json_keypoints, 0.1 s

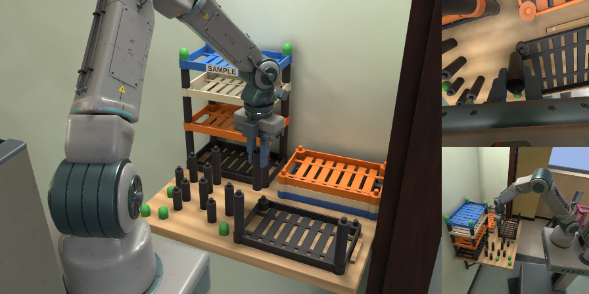R 516 -100 898, -1 1 -100, -28 -96 0, 22. Base. Camera -438 -397 1473, 81 33 -47, 37 -93 -3
{"arm": {"points": [516.7, -100.5, 1018.3, 521.8, -79.6, 898.4, 510.2, -119.9, 898.2]}, "base": [0.0, 0.0, 0.000]}

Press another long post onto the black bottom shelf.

{"arm": {"points": [517.6, -116.2, 1015.3, 519.7, -106.2, 895.4, 514.2, -125.4, 895.3]}}
